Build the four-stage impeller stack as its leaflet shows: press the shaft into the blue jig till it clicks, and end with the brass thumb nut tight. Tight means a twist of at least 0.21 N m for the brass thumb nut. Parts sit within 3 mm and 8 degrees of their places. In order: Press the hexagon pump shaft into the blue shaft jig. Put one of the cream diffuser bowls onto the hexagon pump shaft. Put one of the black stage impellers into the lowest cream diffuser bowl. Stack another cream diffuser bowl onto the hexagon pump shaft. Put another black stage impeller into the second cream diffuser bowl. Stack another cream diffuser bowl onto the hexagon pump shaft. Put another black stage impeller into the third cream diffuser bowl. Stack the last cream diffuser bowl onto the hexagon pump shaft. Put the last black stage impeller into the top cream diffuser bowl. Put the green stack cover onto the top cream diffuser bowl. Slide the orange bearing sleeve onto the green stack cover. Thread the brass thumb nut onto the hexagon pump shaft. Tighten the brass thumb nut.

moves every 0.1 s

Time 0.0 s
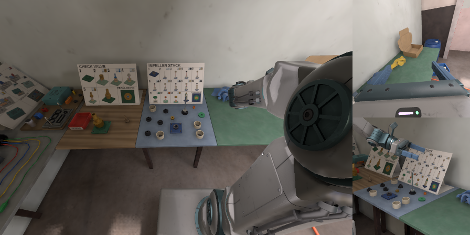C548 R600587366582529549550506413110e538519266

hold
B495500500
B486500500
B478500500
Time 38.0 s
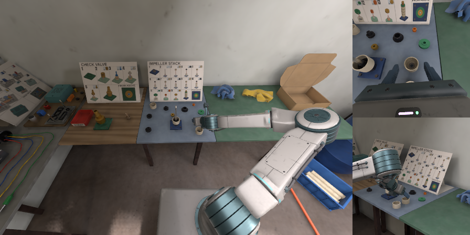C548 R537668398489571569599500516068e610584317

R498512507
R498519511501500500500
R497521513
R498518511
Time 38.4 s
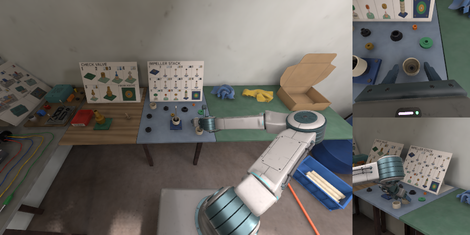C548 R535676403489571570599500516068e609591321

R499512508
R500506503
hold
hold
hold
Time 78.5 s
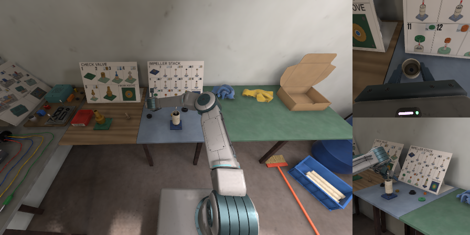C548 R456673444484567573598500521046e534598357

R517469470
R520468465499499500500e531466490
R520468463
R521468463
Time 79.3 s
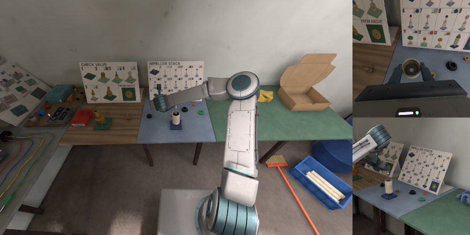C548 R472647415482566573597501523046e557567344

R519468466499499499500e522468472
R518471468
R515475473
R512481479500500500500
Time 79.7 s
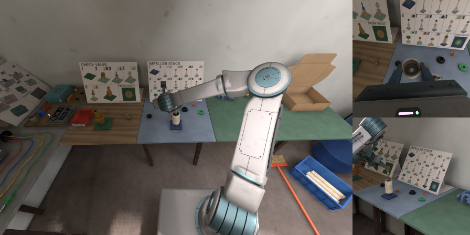C548 R480632400482567572597500524046e565555332

R508487485
R505492491
R503495495
hold
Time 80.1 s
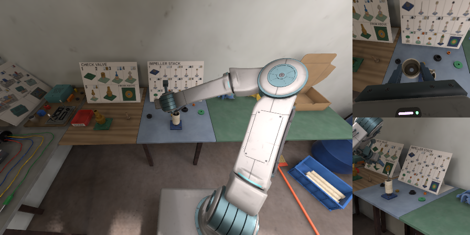C548 R482628395482567572597500524046e568550327

hold
hold
hold
hold
R506500502
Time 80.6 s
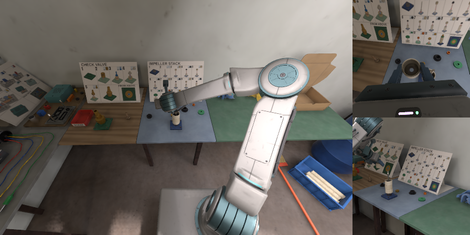C548 R483628395482567572597500524046e568550327

R513500504
R523500505e519502491
R530501507
R530503507
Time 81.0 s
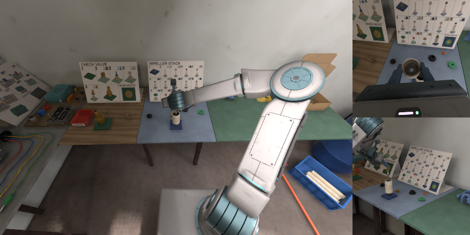C548 R493628398482567572597500524046e574550323

R525503506
R516504504
R509505503
R503506501
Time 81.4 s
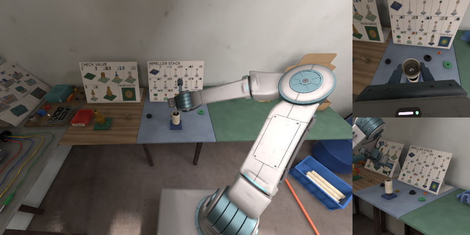C548 R499630399482567572597500524046e579551321

R501505500
R500504500
R500505500
R499508500
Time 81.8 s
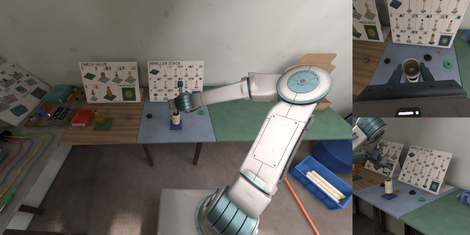C548 R499633399482567572597500524046e579552322

R500513500
R500521500
R500527500
R500527500e507523517
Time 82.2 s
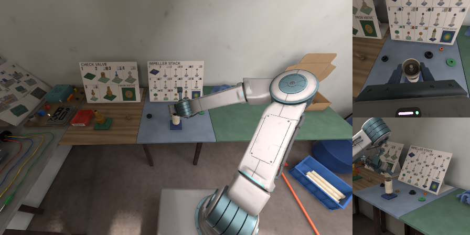C548 R499642399482567572597500524046e580558327

R500523500500500501500e506522515
R500517500
R499511499
R500505499
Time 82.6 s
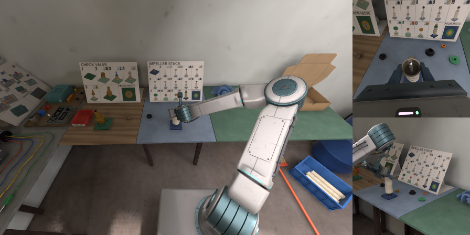C548 R499648399482567572597501524046e582565332

hold
hold
R500501500
R500501500500500500514
R500500500500500500512
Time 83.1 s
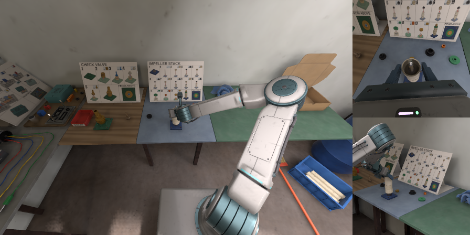C548 R499648399482566573597500524060e582565332

hold
hold
hold
R501495497
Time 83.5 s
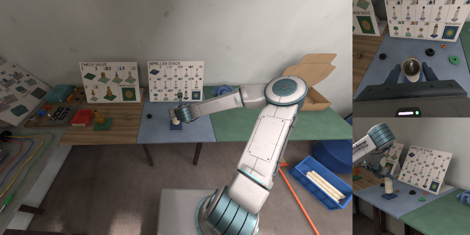C548 R499648399482566572597500524058e582565332

R502489492
R504484483
R505482478
R503485478
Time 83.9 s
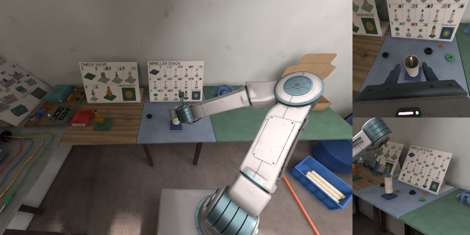C548 R501641392482566573597500524058e583559326

R498489482
R484495486
R471500491500501500500
R460509499499502500500e466511530
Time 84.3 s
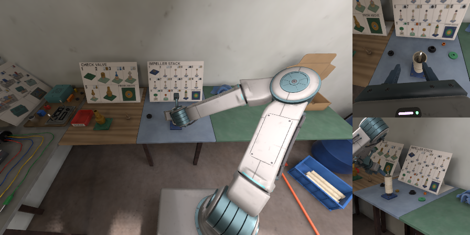C548 R492640387482566573597501523058e578555326

R456516507499503500482e460520538
R458521516500504500500e457525538
R461523522500505500500e458527535
R464524527500505500500e460529530
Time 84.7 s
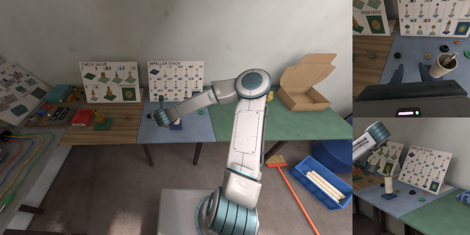C548 R475649394487567573599500517040e561565341

R465524529500505500500e461530526
R466524530500504500500e462531522
R466523529501504500500e463530519
R470521526501504500500
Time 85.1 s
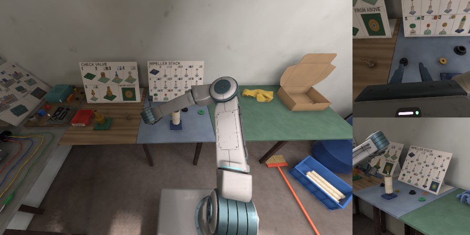C548 R460659406492567574599500511040e544578351

R473519523500503500500
R479516518500502501500
R486513513
R492509509
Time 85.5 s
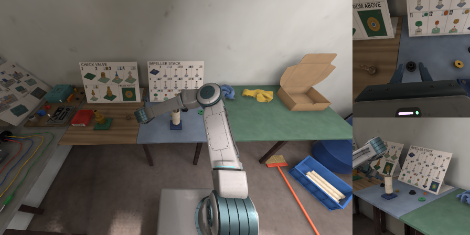C548 R453665413494567574600500508040e534586355

R497506505
R499503502
hold
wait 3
R500504503500501499500
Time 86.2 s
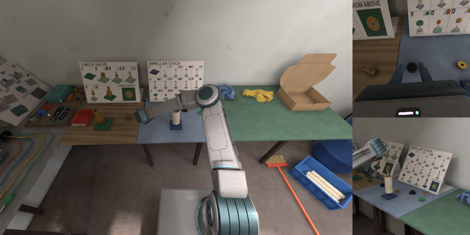C548 R452667414493567574600501508040e533588355

R500510506
R499516509500501500500
R499517511500502500500
R500515509
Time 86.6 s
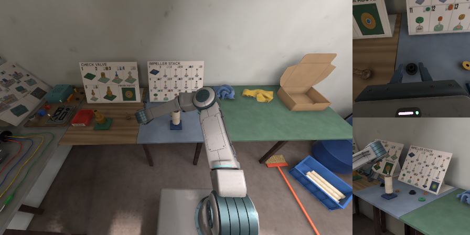C548 R452673418496567574600500506040e530593356

R499510506
R500504503
R500501501
hold
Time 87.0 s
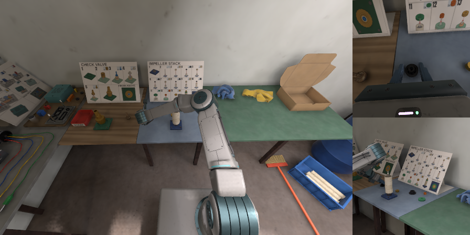C548 R451675419496567574600500506040e529595357

hold
R500500500500500500460
hold
R500499500
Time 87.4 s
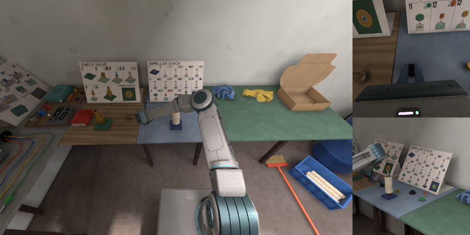C548 R451675419496567574600500506015e529595357

hold
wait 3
R500498500
R501493499
R503486498
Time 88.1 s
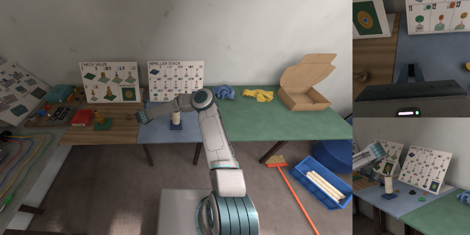C548 R452673419496567574600500506015e529594356

R509478495
R518470490e522475494
R527464485500501500500e529470491
R532461483e532467488
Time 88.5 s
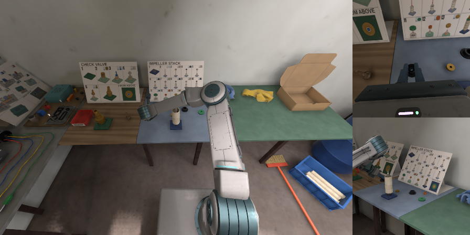C548 R460660414496567574600500505015e537584354

R533461482500502499500
R533461482
R532460482500502500500
R532459483500502500500
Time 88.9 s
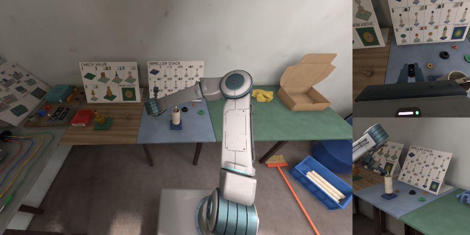C548 R474643407498566575600500503015e550568346

R530460483499502500500e528468474
R527464484499502500500e526473474
R524470487e521477476
R519477490e516481479
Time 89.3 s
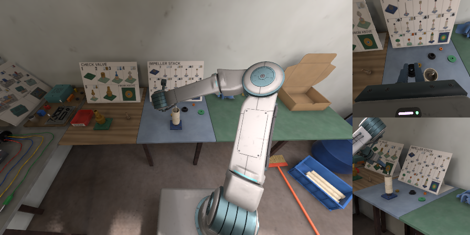C548 R484629400499567574600500501015e561556335

R514484493e511487485
R509490496e507493490
R505495498
hold
